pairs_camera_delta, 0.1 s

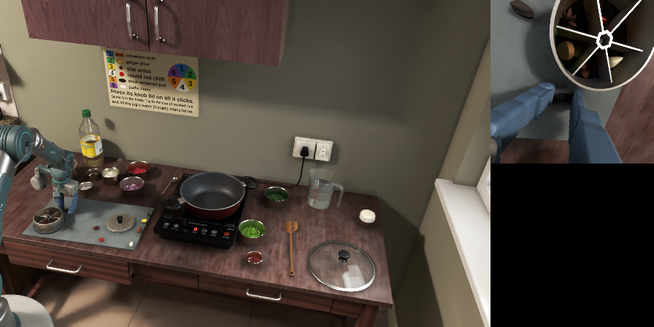R -740 183 1713, -20 81 56, -96 -27 4, 28. Base. Camera 1142, 5 -84 -54

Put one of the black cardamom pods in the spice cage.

position x=+0 y=+0 z=+0 grip=-7
